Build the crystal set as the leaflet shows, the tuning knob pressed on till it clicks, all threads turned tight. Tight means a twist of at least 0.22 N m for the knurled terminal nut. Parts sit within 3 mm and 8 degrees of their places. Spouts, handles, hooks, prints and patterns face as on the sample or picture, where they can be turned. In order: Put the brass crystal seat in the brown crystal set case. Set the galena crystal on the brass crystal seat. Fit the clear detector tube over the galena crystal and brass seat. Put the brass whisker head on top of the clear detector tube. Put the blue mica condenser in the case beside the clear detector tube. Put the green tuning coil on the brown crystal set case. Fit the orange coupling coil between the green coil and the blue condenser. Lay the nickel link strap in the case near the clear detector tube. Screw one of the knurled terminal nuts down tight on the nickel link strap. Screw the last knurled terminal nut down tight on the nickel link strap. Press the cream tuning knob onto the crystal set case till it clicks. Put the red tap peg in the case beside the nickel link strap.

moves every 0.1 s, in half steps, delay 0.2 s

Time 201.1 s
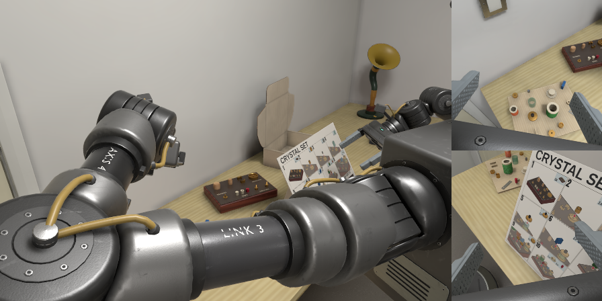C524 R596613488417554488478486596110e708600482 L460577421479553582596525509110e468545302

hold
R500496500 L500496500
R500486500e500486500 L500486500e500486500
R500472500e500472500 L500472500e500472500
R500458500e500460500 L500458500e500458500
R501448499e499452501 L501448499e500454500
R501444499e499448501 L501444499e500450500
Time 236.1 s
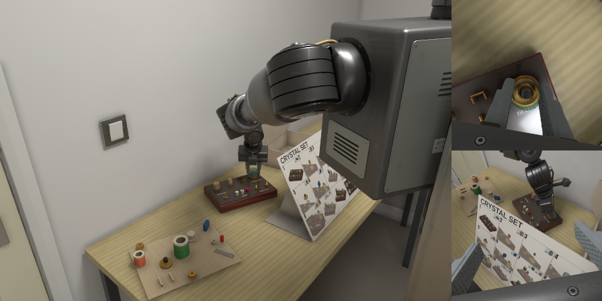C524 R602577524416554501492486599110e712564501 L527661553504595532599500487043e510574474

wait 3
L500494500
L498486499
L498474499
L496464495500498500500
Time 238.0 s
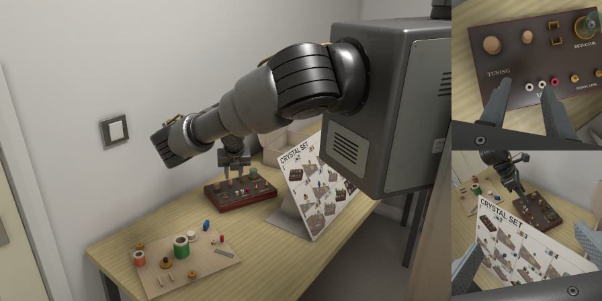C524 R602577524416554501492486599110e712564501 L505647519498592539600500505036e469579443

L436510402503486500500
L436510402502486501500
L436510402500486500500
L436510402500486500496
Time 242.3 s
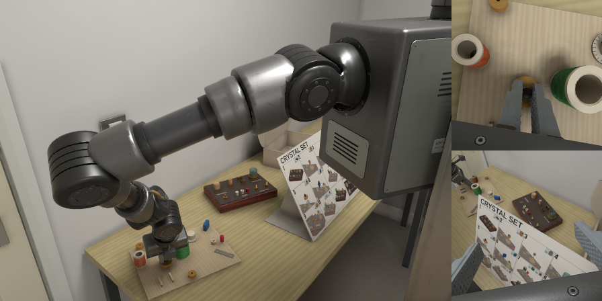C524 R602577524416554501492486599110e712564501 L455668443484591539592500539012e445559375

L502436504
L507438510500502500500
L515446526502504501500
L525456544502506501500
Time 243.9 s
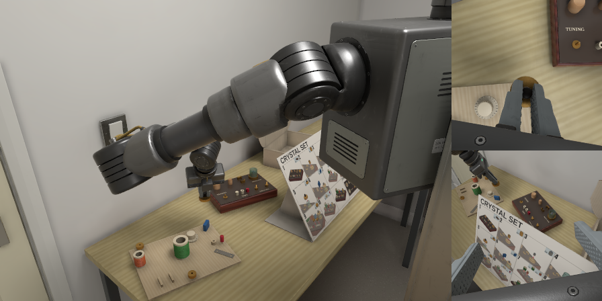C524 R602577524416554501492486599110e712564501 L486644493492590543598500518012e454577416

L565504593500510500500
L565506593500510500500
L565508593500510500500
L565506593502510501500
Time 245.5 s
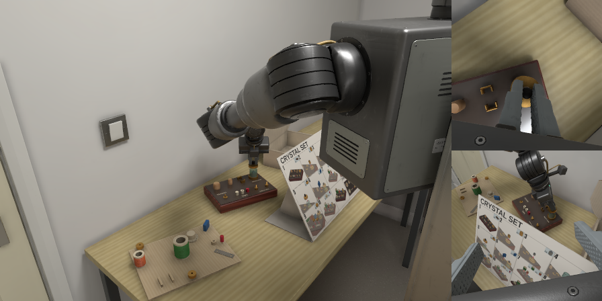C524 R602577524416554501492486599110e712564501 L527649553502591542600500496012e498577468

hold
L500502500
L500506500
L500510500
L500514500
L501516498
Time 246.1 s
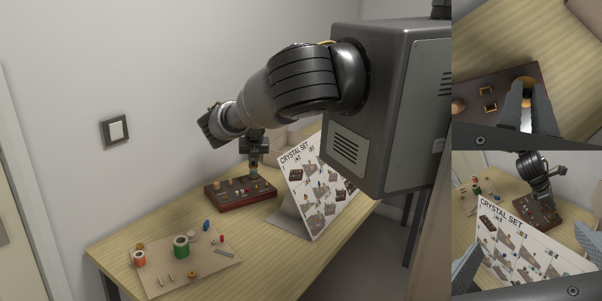C524 R602577524416554501492486599110e712564501 L527650553502590543600500496012e498577468

L500518497
L500516500
L499516502
L499516502
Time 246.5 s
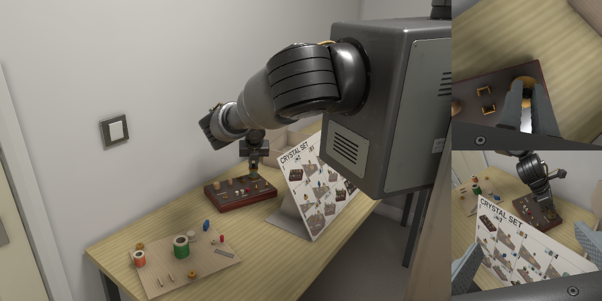C524 R602577524416554501492486599110e712564501 L527654553502590543600500496012e499579467

L499512502
L500512500
L500508500
L498506499
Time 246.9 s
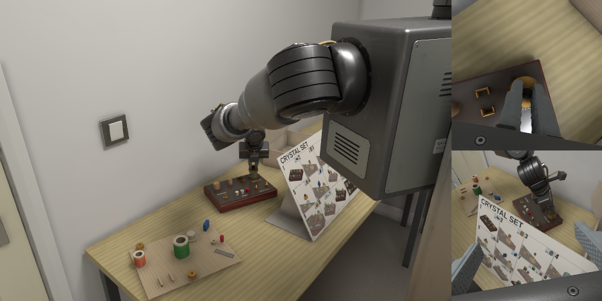C524 R602576524416554501492486599110e712564501 L527654553502590543600500496012e500579467

L498504499
hold
hold
L498502499499500502513
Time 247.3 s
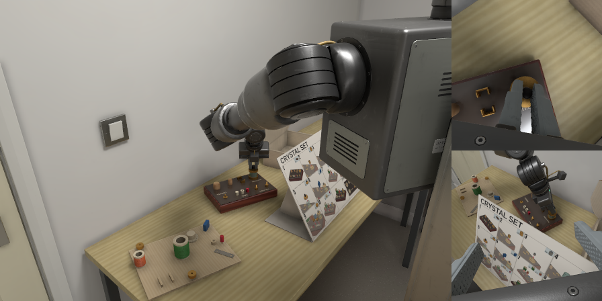C524 R602577524416554501492486599110e712564501 L527654553502590543600500496012e500579467

hold
L500500500
hold
hold
hold
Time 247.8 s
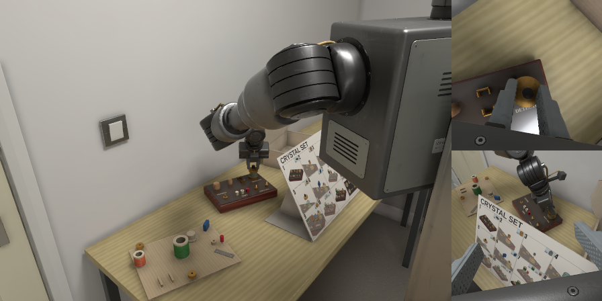C524 R602577524416554501492486599110e712564501 L527655553501590543600500496025e500579467

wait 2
L501494498
L500488497
L497476498500502500500
L493466492
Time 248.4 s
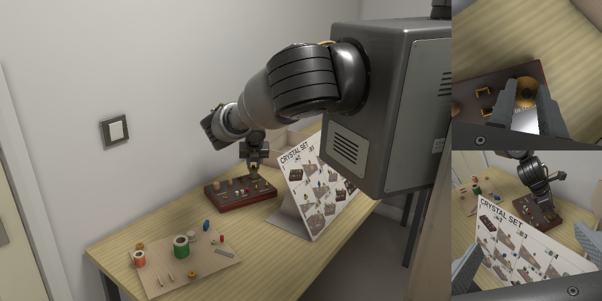C524 R602577524416554501492486599110e712564501 L527654553501591542600500496025e500579468

L484460478500504500500
L474466461500508500500
L460478440498510499500
L450490423498512499503
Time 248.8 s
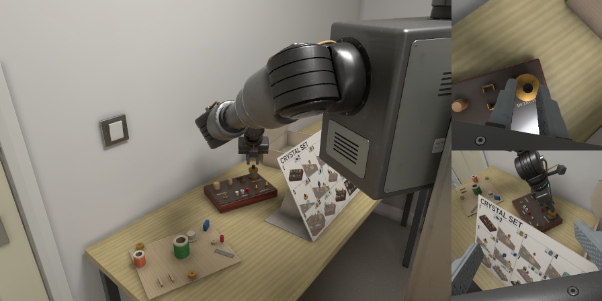C524 R602577524416554501492486599110e712564501 L525647550502590543600501494025e492577465

L442506410498514499500
L442518404500514500500
L440524403500512500500
L440526403500510500500
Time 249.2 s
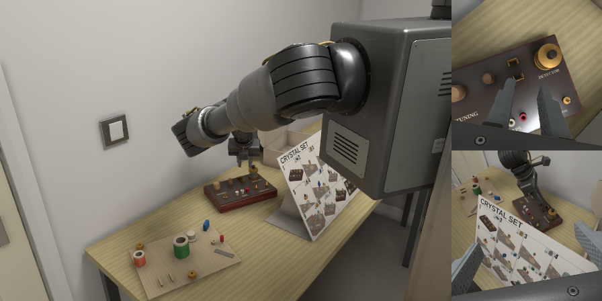C524 R602577524416554501492486599110e712564501 L515646535506591542599500485028e476579451

L442528404498510499500
L442532404498510499500
L440532406501510498503
L440532406501508498500
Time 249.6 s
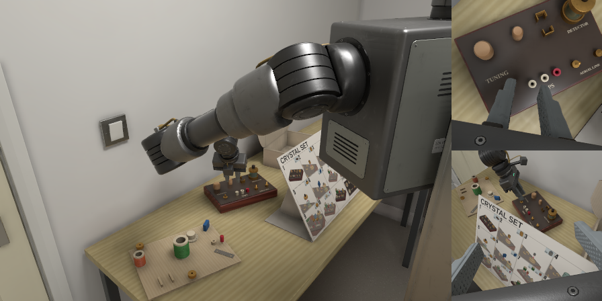C524 R602577524416554501492486599110e712564501 L504651518508591542598500479028e465580436

L440532406500508500500
L442530410500508500500
L451526421500508500500
L459522435501506498500
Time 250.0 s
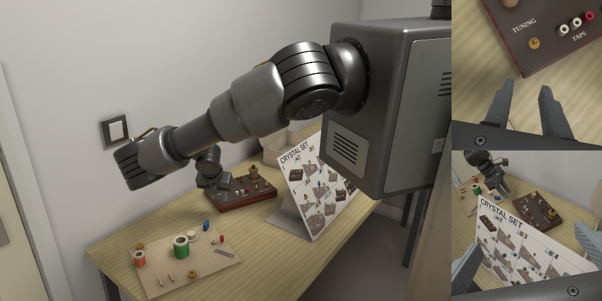C524 R602577524416554501492486599110e712564501 L492657498511590541596500473031e455579417

L472516457501504498500
L481510471500504500500
L492504487
hold
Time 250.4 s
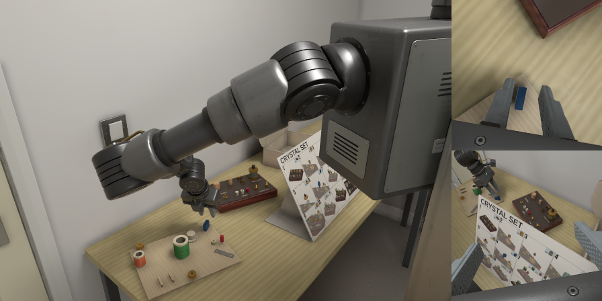C524 R602577524416554501492486599110e712564501 L484662485514590541595500469031e450575403

hold
L500506500
L500512500500498500500
L500522500
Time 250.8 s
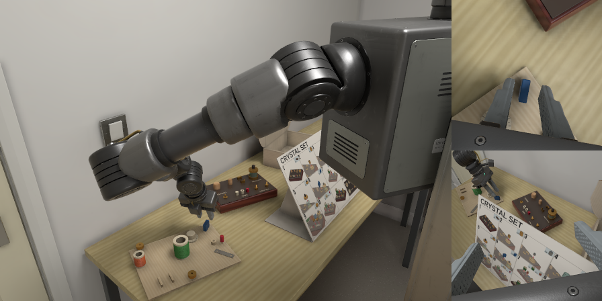C524 R602577524416554501492486599110e712564501 L483662483514590541595500468031e450575402

L502526501500498500500
L501528498500498500500
L501524498
L500516500
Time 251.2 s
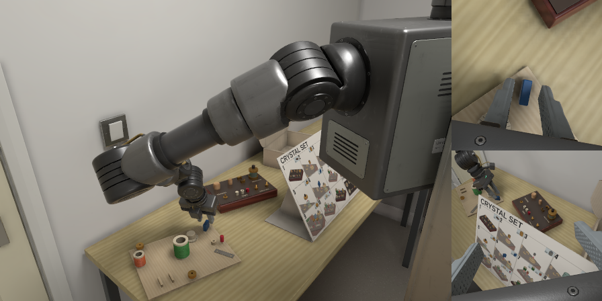C524 R602577524416554501492486599110e712564501 L483667483514590541595500469031e451577402

L500508500
hold
hold
L500500500500500500469
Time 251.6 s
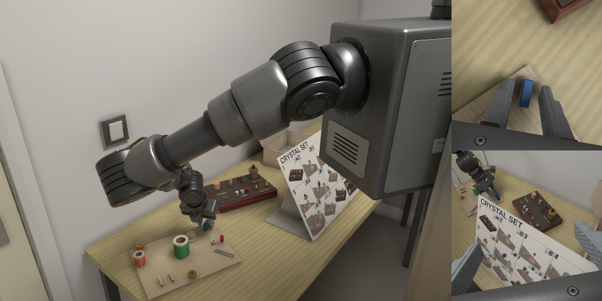C524 R602577524416554501492486599110e712564501 L483670483513590541595500469031e452579403

hold
hold
hold
hold
hold
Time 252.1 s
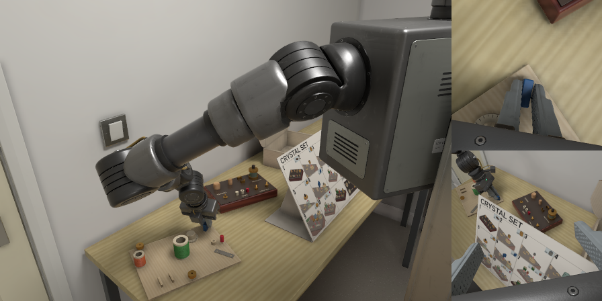C524 R602577524416554501492486599110e712564501 L483670483513590541595500469010e452579403

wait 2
L500494500
L499486502
L502474504500498500500
L506462509500496500500
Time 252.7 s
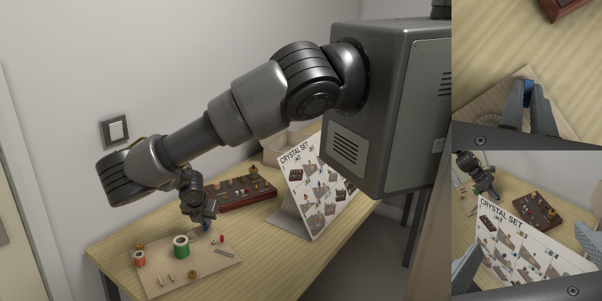C524 R602577524416554501492486599110e712564501 L483669483513590541595500469010e452579402

L512452524499490502500
L520444540497484500500
L532444561497476500500
L540448577496470499500
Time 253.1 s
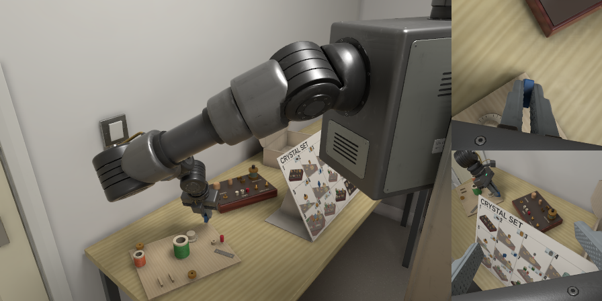C524 R602577524416554501492486599110e712564501 L484661486511590541597500474010e451576404

L545458591497464500500
L547466597497460500500
L550478600497460500500
L549486601499462502500
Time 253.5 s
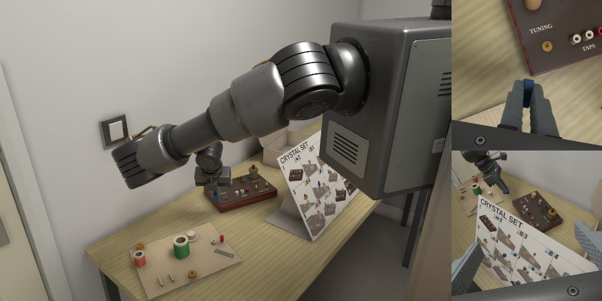C524 R602577524416554501492486599110e712564501 L492651502502591541600499496010e456578419

L549498601502462501500
L549506601502464501500
L549516601502468501500
L546522596503472502500
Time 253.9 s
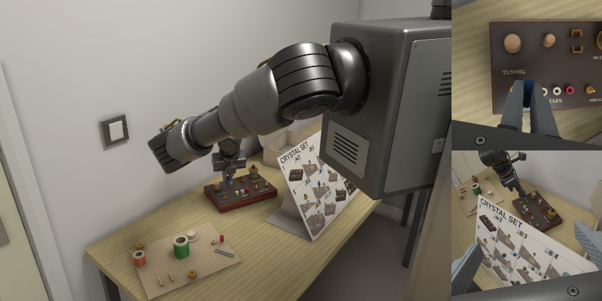C524 R602577524416554501492486599110e712564501 L502649523491591539597500522010e470581442

L540524584504476501500
L531520568504482501500
L521516548503490502500
L513510530503496502500
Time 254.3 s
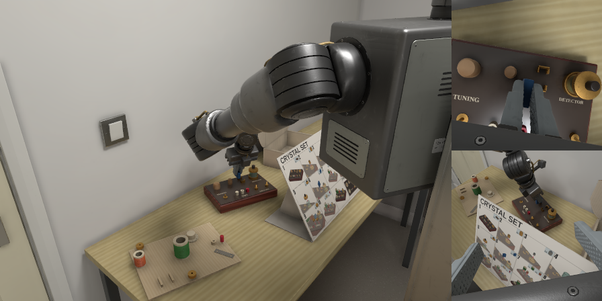C524 R602577524416554501492486599110e712564501 L512654543483591538591500542010e492581461

L503506512
hold
hold
hold
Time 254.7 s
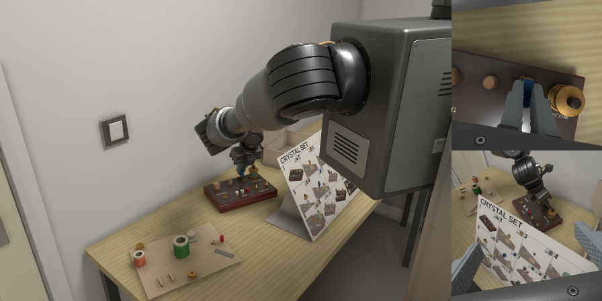C524 R602577524416554501492486599110e712564501 L514655547481590539590500543010e496581464

hold
L500502500
L502506501500498500500
L503512500
L501518498
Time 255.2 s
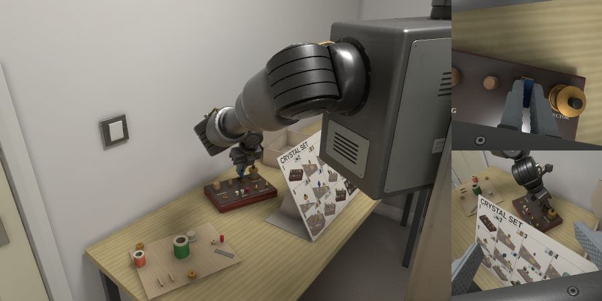C524 R602577524416554501492486599110e712564501 L513655547481590539590500543010e496581464

L501520498
L500518500
L500516500
L500518500
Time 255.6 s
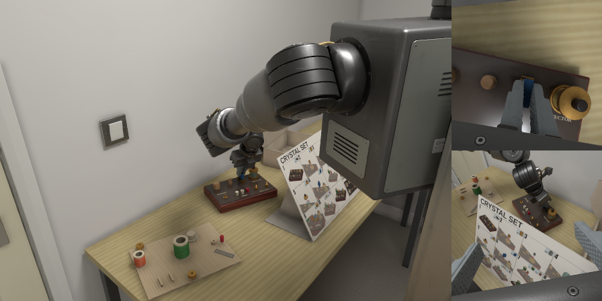C524 R602577524416554501492486599110e712564501 L514659547481590539590500544010e497582464

L499526502
L498532503
L498534503
L496538505
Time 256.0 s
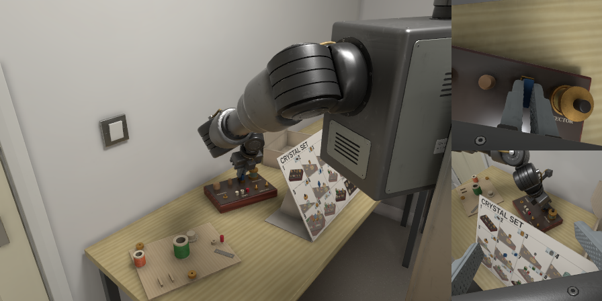C524 R602576523416554501492486599110e712564501 L514660547480590540590500544010e498583464

L496538505
L496538505
L496532505
L498528503
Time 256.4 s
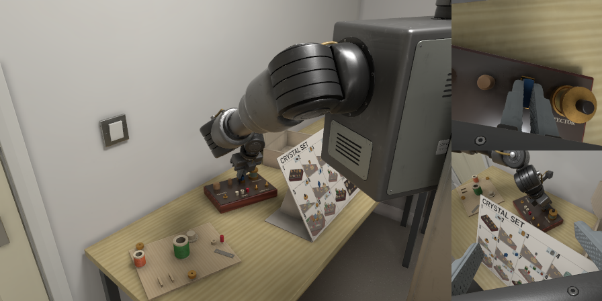C524 R603576523416554501492486599110e712564501 L514661547480590540590500544010e499583464

L498520503
L499514502
L499510502
L500506500
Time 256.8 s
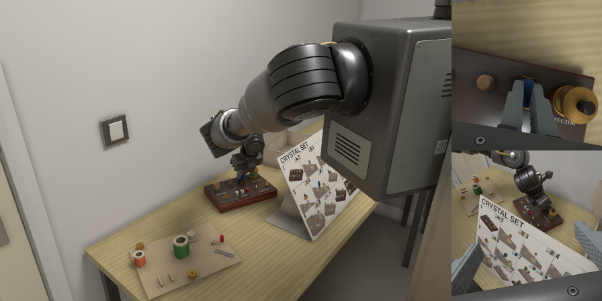C524 R603576523416554501492486599110e712564501 L514662547480590540590500544010e499583464

hold
hold
hold
L500504500498500499513
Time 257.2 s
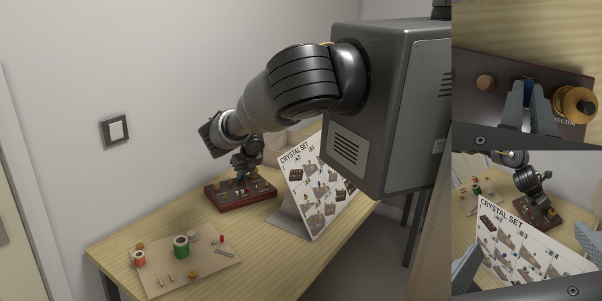C524 R602576524416554501492486599110e712564501 L514662547480590540590500544010e498583464

L500502500
hold
hold
hold
hold
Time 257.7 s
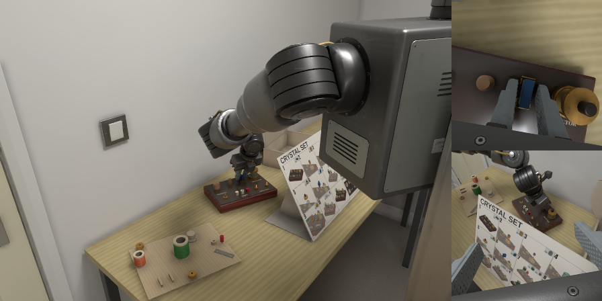C524 R602577524416554501492486599110e712564501 L514662547481590539590500544023e499583464

hold
hold
L500494500
L500488500
L497476498
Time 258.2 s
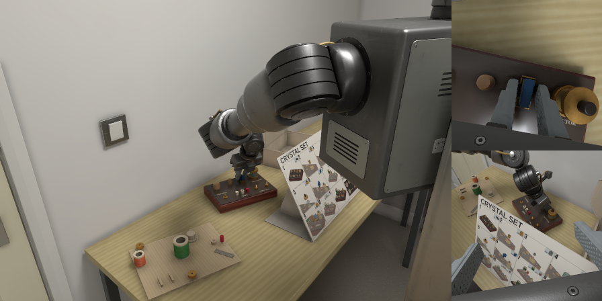C524 R602577524416554501492486599110e712564501 L514662547481590539590500544023e498583464

L493468492500502500503
L486462479
L475462464500502500507
L461470441
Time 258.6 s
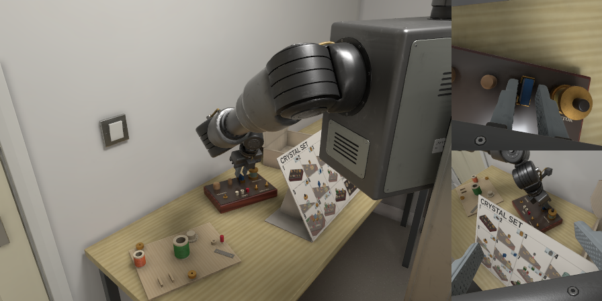C524 R602577524416554501492486599110e712564501 L513658547481590539590500543023e496582464

L452480424501502498505
L445492409
L444498404500500500504
L448502399499498502500
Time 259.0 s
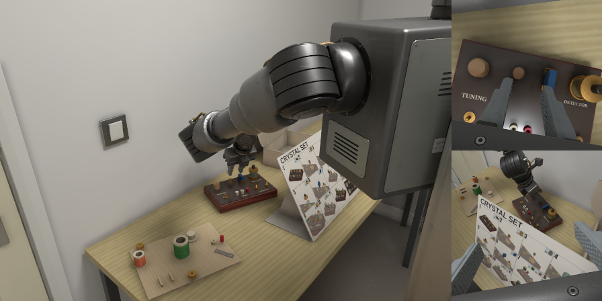C524 R602577524416554501492486599110e712564501 L505651534482590540591499542035e480583451

L449504397500496500504
L452504394498494499500
L452506394498492499505
L452506394498490499500
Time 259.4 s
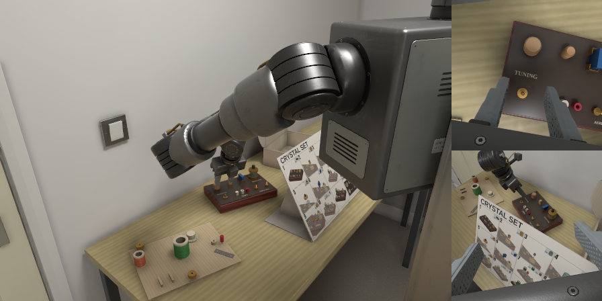C524 R602577524416554501492486599110e712564501 L495651514481590540590500544043e467584434

L452508394498490499504
L452506394498488499500
L453506395498486499505
L450508396497484500500
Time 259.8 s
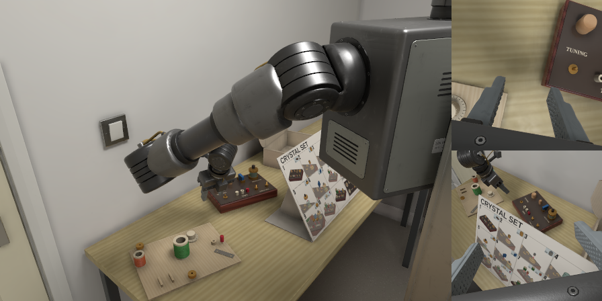C524 R602577524416554501492486599110e712564501 L485652492479590538587499550052e457582416

L450508396497484500504
L449510397498482499500
L451510401498482499503
L456510415498482499500
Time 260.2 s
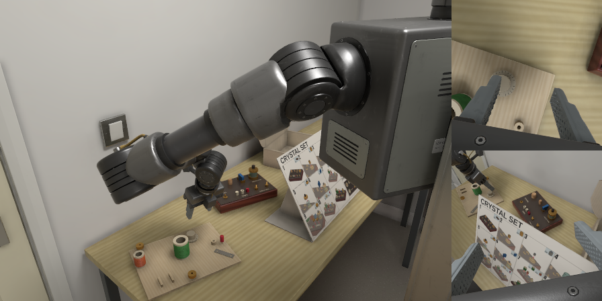C524 R602577524416554501492486599110e712564501 L475654471475590534581500559061e450575398

L461508431498484499500
L473508453498488499500
L484506471
L492502487500498500500
